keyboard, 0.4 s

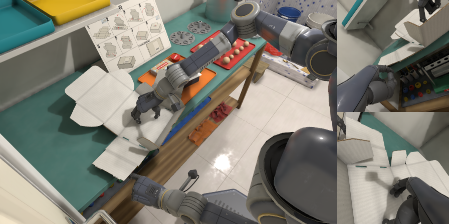R -73 706 563, -4 100 9, -97 -2 -24, 57, tips 13 10 124, 24 81 125, 6 82 125, -10 41 65, -22 39 59. L -83 752 282, -38 90 20, 80 43 -42, 0, tips 33 -78 94, 29 -109 122, 5 -40 64, -10 -37 59, -22 -37 54. Base. Camera 1544, 1 76 65, 100 -2 0

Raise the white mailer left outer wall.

R> x1 L> d11 r47 w27 e3 j1
